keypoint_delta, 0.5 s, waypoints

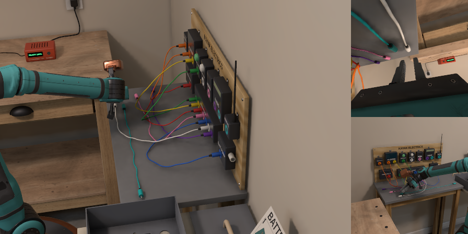R -275 1032 1847, -11 57 81, -99 0 -14, 22. Camera 1088, -2 52 85, 100 3 0

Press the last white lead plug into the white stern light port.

R501518502498500500498500500
